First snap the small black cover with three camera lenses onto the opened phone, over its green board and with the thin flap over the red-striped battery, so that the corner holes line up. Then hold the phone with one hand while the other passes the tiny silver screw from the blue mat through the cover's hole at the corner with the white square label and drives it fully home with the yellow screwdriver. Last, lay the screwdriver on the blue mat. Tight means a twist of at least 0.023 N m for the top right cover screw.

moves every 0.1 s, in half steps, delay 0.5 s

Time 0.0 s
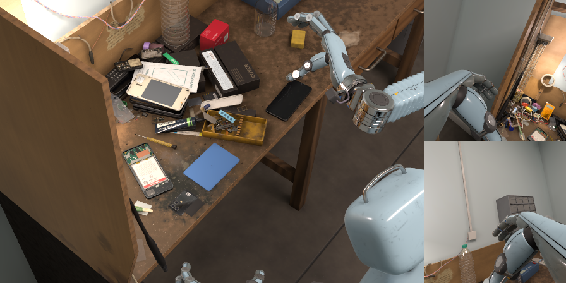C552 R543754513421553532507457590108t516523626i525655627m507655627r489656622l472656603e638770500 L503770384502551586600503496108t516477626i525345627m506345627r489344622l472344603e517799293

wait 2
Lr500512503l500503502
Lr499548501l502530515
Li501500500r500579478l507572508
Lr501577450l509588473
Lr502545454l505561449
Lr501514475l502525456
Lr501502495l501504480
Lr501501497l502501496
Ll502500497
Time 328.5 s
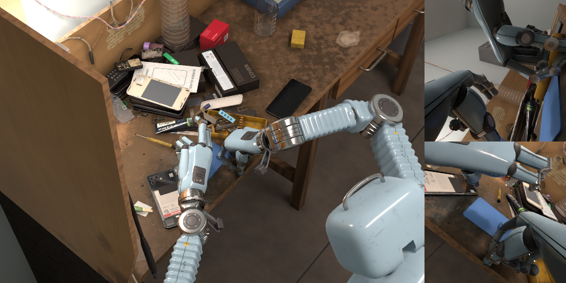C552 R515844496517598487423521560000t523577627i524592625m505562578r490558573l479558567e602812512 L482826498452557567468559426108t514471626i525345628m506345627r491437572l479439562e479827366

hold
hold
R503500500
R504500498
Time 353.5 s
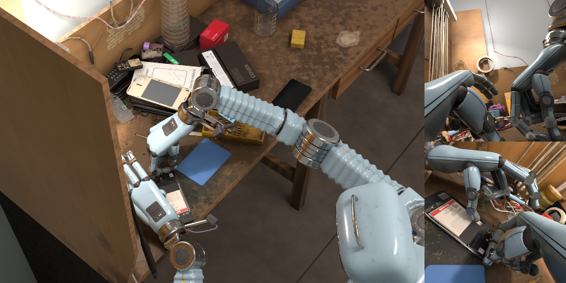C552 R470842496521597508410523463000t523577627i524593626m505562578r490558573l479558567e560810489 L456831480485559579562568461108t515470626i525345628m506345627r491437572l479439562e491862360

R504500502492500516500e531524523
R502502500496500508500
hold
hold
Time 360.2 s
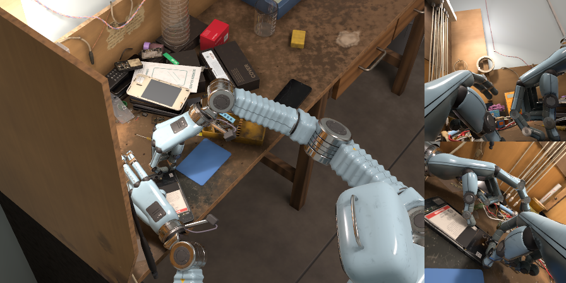C552 R468841496500600500407500462000t522574627i525593626m505562578r490558573l479558567e570819498 L456831480485559579562568461108t515470626i525345628m506345627r491437572l479439562e491862360

hold
Rt500499500
hold
hold
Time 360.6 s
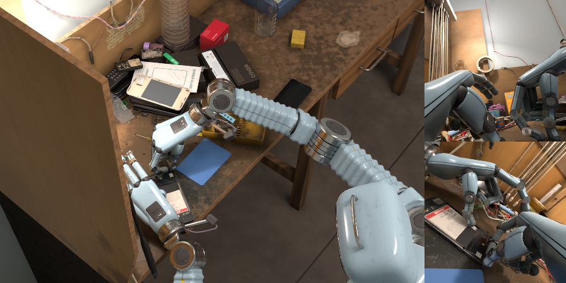C552 R468841496500600500407500462000t522574627i525593626m505562578r490558573l479558567e570819498 L456831480485559579562568461108t515470626i525345628m506345627r491437572l479439562e491862360

hold
hold
hold
hold
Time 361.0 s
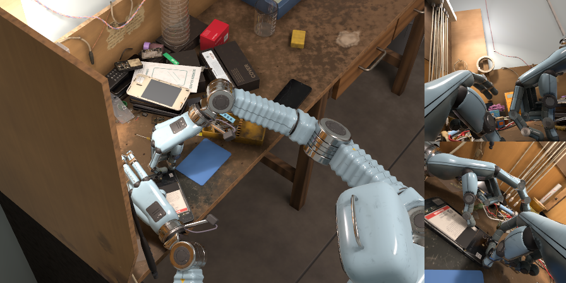C552 R468841496500600500407500462000t522573627i525593626m505562578r490558573l479558567e570819498 L456831480485559579562568461108t515470626i525345628m506345627r491437572l479439562e491862360

R500498500
hold
R498498498t499500500
hold
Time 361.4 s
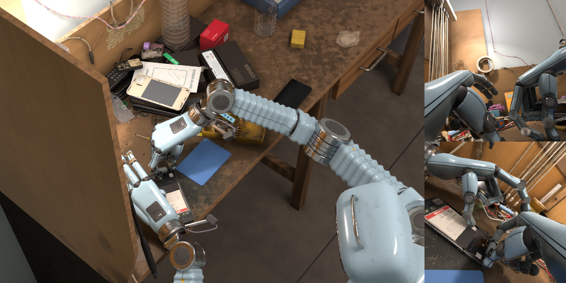C552 R468841496500600500407500462000t522573627i525593626m505562578r490558573l479558567e570819498 L456831480485559579562568461108t515470626i525345628m506345627r491437572l479439562e491862360

hold
hold
Rt501500500
hold
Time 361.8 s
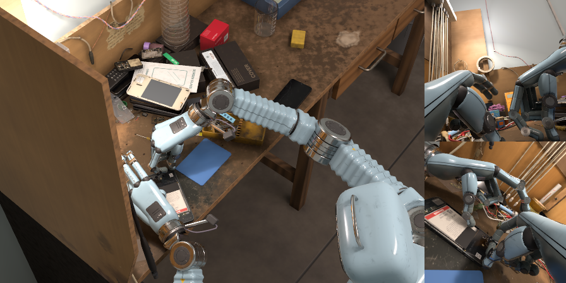C552 R468841496500600500407500462000t522573627i525593626m505562578r490558573l479558567e569819498 L456831480485559579562568461108t515470626i525345628m506345627r491437572l479439562e491862360

R500498498
hold
R498498498
hold
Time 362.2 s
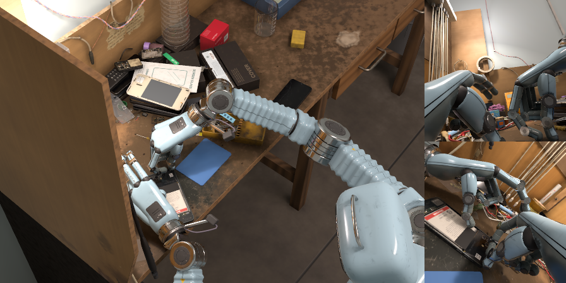C552 R468841495500600500407500462000t522572627i525593626m505562578r490558573l479558567e569819498 L456831480485559579562568461108t515470626i525345628m506345627r491437572l479439562e491862360

R498500498t499499500
hold
hold
hold
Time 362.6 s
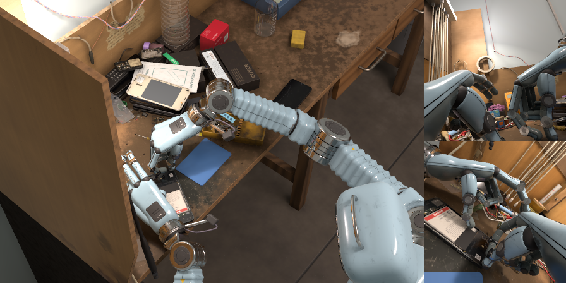C552 R467841495500600500407500462000t523572627i525593626m505562578r490558573l479558567e569819498 L456831480485559579562568461108t515470626i525345628m506345627r491437572l479439562e491862360

R502496500
R502494500
R500492500
R500488500
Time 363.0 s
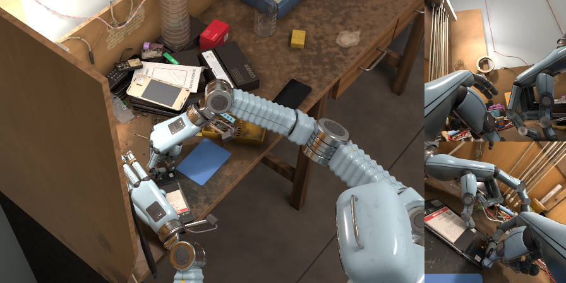C552 R467841495500600500407500462000t522571627i525593626m505562578r490558573l479558567e569819497 L456831480485559579562568461108t515470626i525345628m506345627r491437572l479439562e491862360

R500482498
R502478500
R502486500
hold
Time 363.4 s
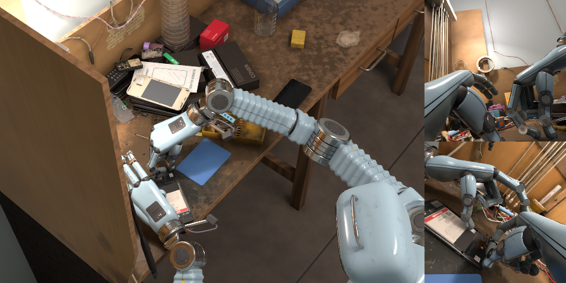C552 R467840495500600500407500462000t522571627i525593626m505562578r490558573l479558567e569819497 L456831480485559579562568461108t515470626i525345628m506345627r491437572l479439562e491862360

R500500500
hold
E498501
E482503
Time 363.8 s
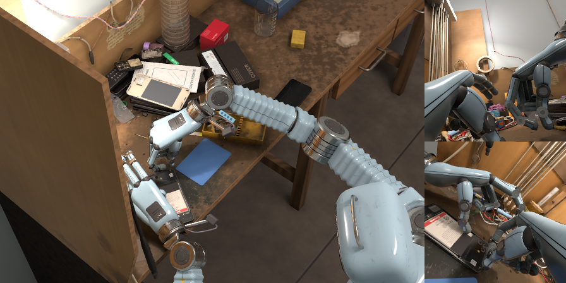C552 R467836495500600500407500462000t522571627i525593626m505562578r490558573l479558567e568816497 L456831480485559579562568461108t515470626i525345628m506345627r491437572l479439562e491862360

E452507
E418511
E392514
E381516
E388515
E412512
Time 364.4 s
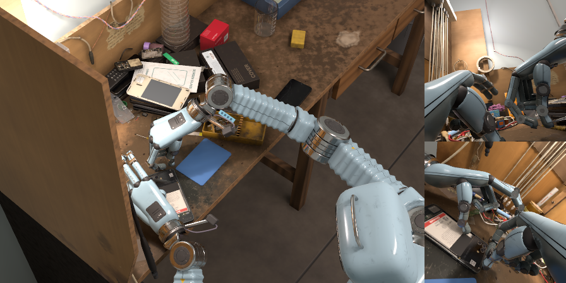C552 R467836495500600500407500462000t522571627i525593626m505562578r490558573l479558567e568816497 L456831480485559579562568461108t515470626i525345628m506345627r491437572l479439562e491862360

E447507
hold
hold
hold
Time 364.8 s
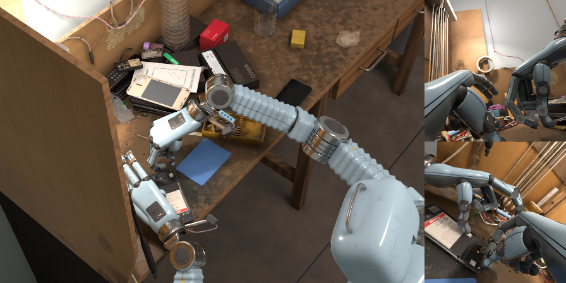C552 R467836495500600500407500462000t522571627i525593626m505562578r490558573l479558567e568816497 L456831480485559579562568461108t515470626i525345628m506345627r491437572l479439562e491862360

hold
hold
hold
R501498504499506501500t496501500i500514501m500512525r499509524l500509518 L501496499
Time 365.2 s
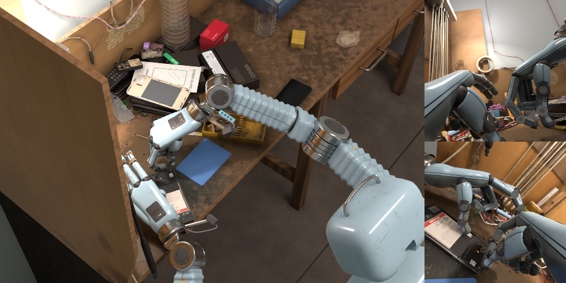C552 R467836495500600500407500462000t522571627i525593626m505562578r490558573l479558567e568816497 L456831480485559579562568461108t515470626i525345628m506345627r491437572l479439562e491862360

R503496511500512503500t496497500i500517502m501547549r498551549l494546539 L504488496
R505492517500520503500t496500499i500515501r497549545l493553536 L512480486
R508488523500526503500t497500499r499540524 L520476472503500503500
R508490526500530503500t498498499m501514504r500516504 L535482455506502509500
R508492526500530503500r501506501l500507500 L548490440508502511500e522522442
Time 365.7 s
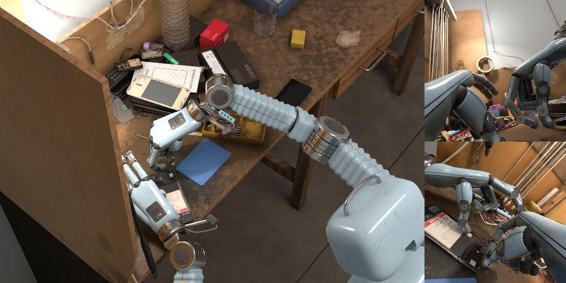C552 R467836495500600500407500463000t522571627i525593626m505562579r490558573l479558567e568816497 L456831480485559579562568461108t515470626i525345628m506345627r491437572l479439562e491862360

R508490526500530503500t499495500 L555494430511504511500e532530433
R508492526500530503500t499497500 L558496427513504513500e541536430
R508500526500530503500t499497501e524494513 L558498427511504514500e548536431
R510504524500530503500t500502499 L556500429511504514500e556538434
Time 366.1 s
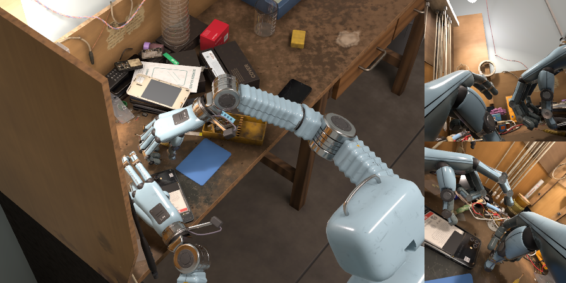C552 R468835499498600500402498479020t517573628i525610627m506608627r488606622l473609606e573817500 L460827476484558580560570462108t514471626i525345628m506345627r491437572l479439562e491861358

R511504523500530503500t501502498 L549510439510504513500
R510508524500530503500 L537526452511504511500
R510508524501530501500 L525542468510504510500
R510506524501530501500 L516552479508504509500
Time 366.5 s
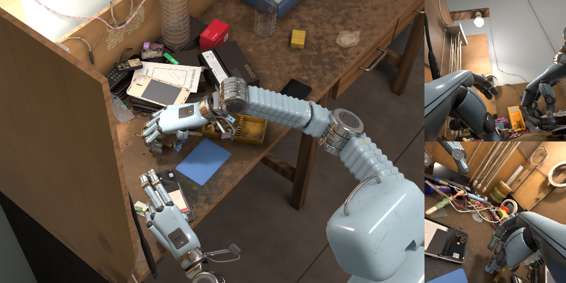C552 R470833505496600500400496502028t516566629i525610627m507611627r489611623l473613606e578817503 L472826460481550585553578466108t514471626i525345628m506345627r491437572l479439562e497867344

R507504518500522503500 L509544489506502506500
R505504511500514500500 L506530494504502504500
R503502506500508500500 L503516497
hold
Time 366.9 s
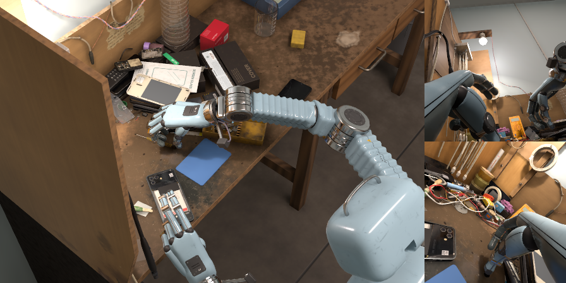C552 R472835511494600501404494526027t516567627i525610627m507611627r489611623l473613606e582816505 L481829448479541589544585471108t514471626i525345628m506345627r491437572l479439562e511877331

R501500499
hold
hold
R501504499
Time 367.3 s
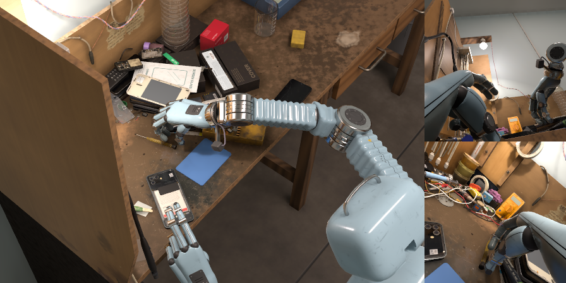C552 R473836514493600502409493540027t516567626i525610627m507611627r489611623l473613606e583816506 L483837446478536591539588474108t514471626i525345628m506345627r491437572l479439562e527887331

R501512499
R501518499
R501520499
R501518499
R500516500
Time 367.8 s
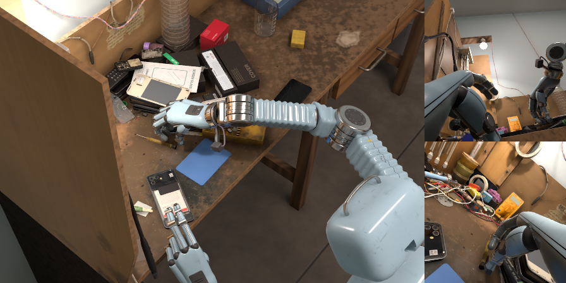C552 R473836514493600502409493540027t516567626i525610627m507611627r489611623l473613606e583816506 L483838446479536591539588474108t514471626i525345628m506345627r491437572l479439562e528887331

R500510500
R501506499
R503504500
hold
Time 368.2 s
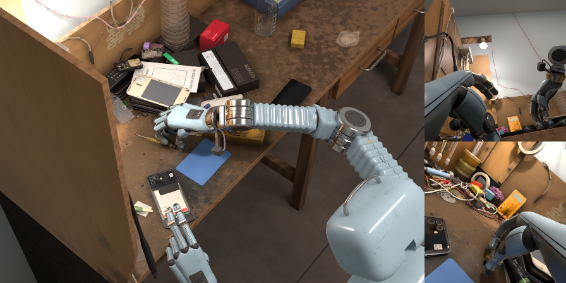C552 R473840514493600502409493540027t516567626i525610627m507611627r489611623l473613606e583818506 L483838446479537591540588474108t514471626i525345628m506345627r491437572l479439562e527887331

R500502500
Rm500499500
Rt500503501i500495500m500495500r500495500l500496500
Rt500505500
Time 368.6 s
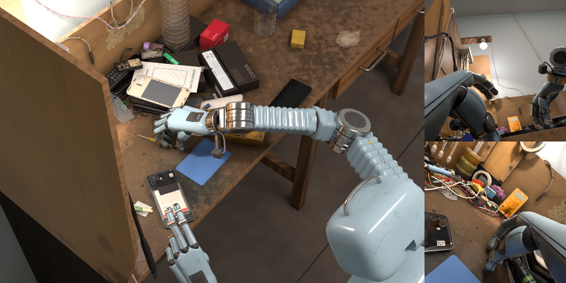C552 R473842514493600502409493540027t516567626i525611627m507611627r489611623l473613606e584820506 L483838446479536591539588474108t514471626i525345628m506345627r491437572l479439562e527887331

Rt500506500i500495500m500495500r500495500l500496500
Ri500495500m500495500r500495500l500495500
Ri500495500m500495500r500495500
Rt500497501i500495500m500495500r500495500l500495500
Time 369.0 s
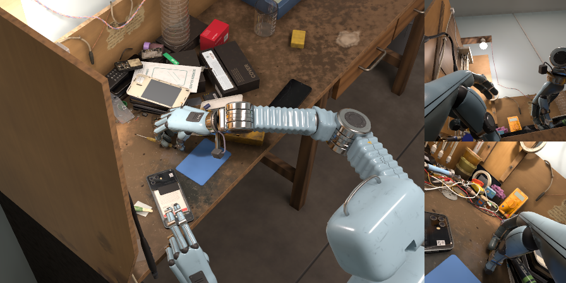C552 R473842514493600502409493540027t516567627i525610627m507610627r489611623l473613606e584820506 L483838446479537591539588474108t514471626i525345628m506345627r491437572l479439562e528887331

Ri500495500m500495500r500495500l500495500
Ri500495500m500495500r500495500l500495500
Ri500494500m500495500r500495500l500495500
Ri499494500m500495500r500495500l500495500
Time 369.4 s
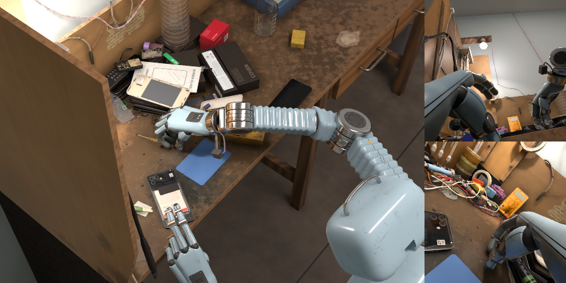C552 R473842514493600502409493540015t516573627i525604627m507604627r489604623l473608606e584820506 L483838446479537591540588474108t514471626i525345628m506345627r491437572l479439562e528887331

Rt500501500i499497500m500499500r500496500l500495500
Rt500509497m500501500r500497500l500496500
hold
Rt500509498i500498499m500500501r500498500l500498500
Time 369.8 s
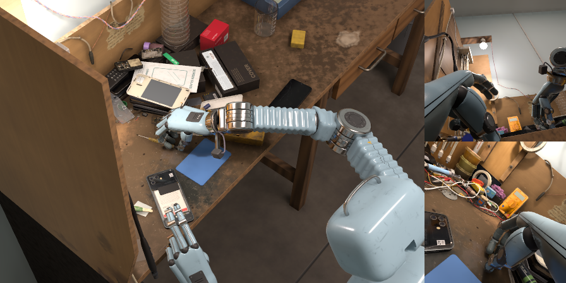C552 R473842514493600502409493540013t516570628i525599627m507599627r489598623l472602606e584820506 L483838446479536591539588474108t514471626i525345628m506345627r491437572l479439562e528887331

Rm500498500
hold
Rt500503499
hold
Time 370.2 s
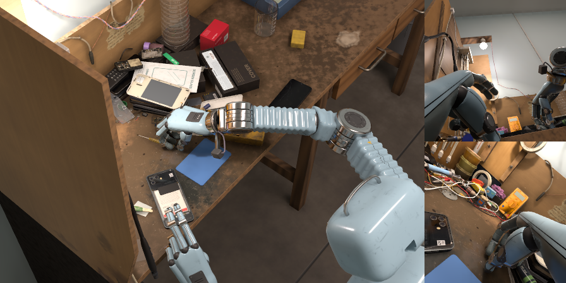C552 R473842514493600502409493540009t516571627i525597628m506597627r489593623l472596607e584820506 L483838446479536591539588474108t514471626i525345628m506345627r491437572l479439562e528887331

hold
hold
hold
R500498500
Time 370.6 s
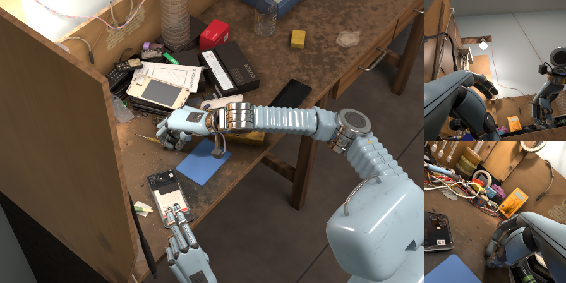C552 R473842514493600502409493540002t516577626i525596627m506597627r489591623l472595607e584820506 L483838446479537591540588474108t514471626i525345628m506345627r491437572l479439562e528887331

R500494500
R500490500
R500486500
R500486500
R500490500
R500492500
hold
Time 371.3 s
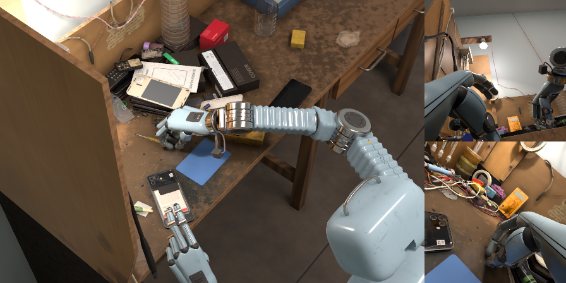C552 R473842514493600502409493540002t516578626i525596627m506597627r489591623l472595607e584820506 L483838446479537591540588474108t514471626i525345628m506345627r491437572l479439562e528887331

Rt500501500
hold
hold
R499498496500504500500
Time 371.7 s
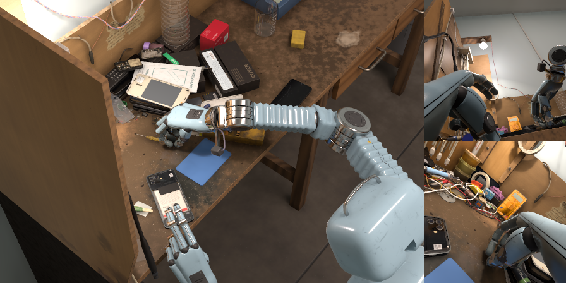C552 R473840514493600502409493540001t516578626i525596627m506597627r489591623l472595607e583819506 L483838446479536591539588474108t514471626i525345628m506345627r491437572l479439562e528887331

R496498490500510500500
R493498484501516499500t500503499i499497500m500498500r500499500l500498500
R493498482501522499500
R490496479500524500500m500497500e471488484
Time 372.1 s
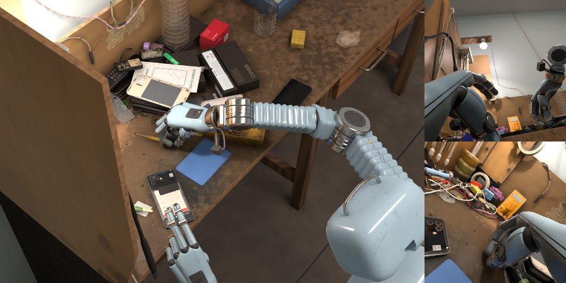C552 R473839514493600502409493540001t516578626i525596627m506597627r489591623l472595607e583818506 L483838446479537591540588474108t514471626i525345628m506345627r491437572l479439562e528887331

R489498477500524500500i499497499e468488481
R489498477500524500500e465492478
R490500476500524500500e464494477
R490498476500526500500
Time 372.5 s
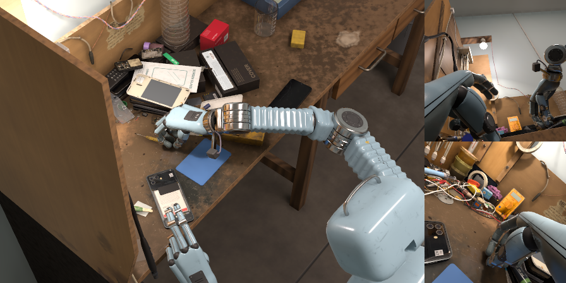C552 R472839513494600503412493547001t516578626i525596627m506596627r489591623l472594607e581818505 L483838446479537591539588474108t514471626i525345628m506345627r491437572l479439562e528887331

R490498476501526499500
R492498474501524499500
R493500473500524500500
R492500474500526500500
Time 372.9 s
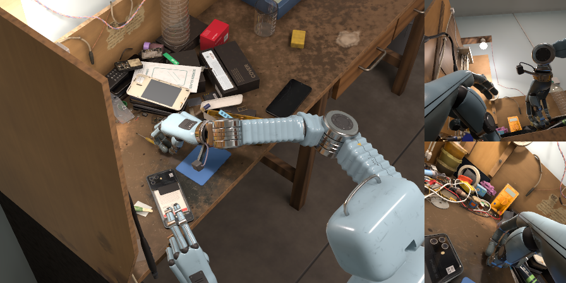C552 R470839508494600504422493562000t516578626i525595628m506596627r489591622l472593607e574816501 L483838446478536591540588474108t514471626i525345628m506345627r491437572l479439562e528887331

R491500473501526499500
R492500472501524499500
R493500473500524500500
R492502477500520500500
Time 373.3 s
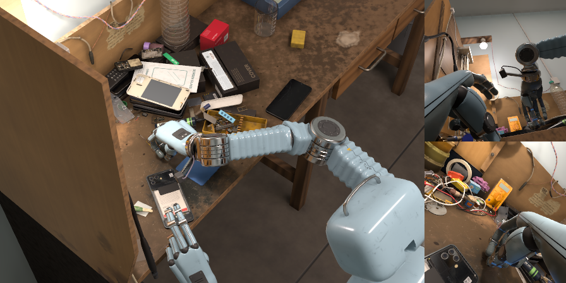C552 R468838503495600505436493576000t516578626i525595628m506596627r489590622l472593607e565815494 L483838446478536591540588474108t514471626i525345628m506345627r491437572l479439562e527887331

R493502482500516500500
R497504489500510500500
R500506494500504500500
R501506499
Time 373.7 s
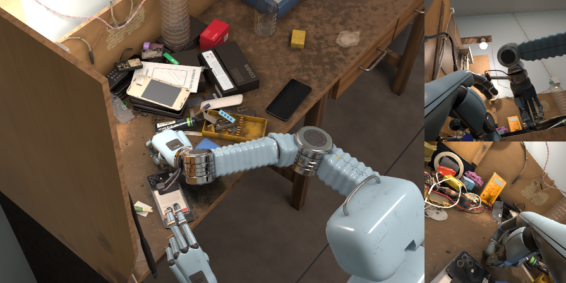C552 R466839497497600506452493587001t516578626i525595628m506596627r489590622l472593607e556813485 L483838446478537591540588474108t514471626i525345628m506345627r491437572l479439562e527887331

R501504501
hold
R500500500
hold
